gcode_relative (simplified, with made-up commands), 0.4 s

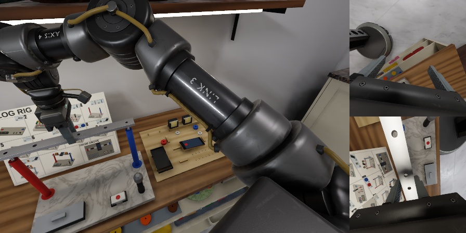R 598 -19 266, 1 -1 -100, -96 26 -1, 33. L 354 411 234, 0 0 -100, 89 46 0, 110. Base. Head -38 38. Camera 118 -53 623, 61 -49 -62, -62 -78 0

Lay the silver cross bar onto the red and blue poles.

T1 G91 G1 X-0.1 Y-0.2 Z-9.6 A0.0 B0.0 C0.0 S0.2
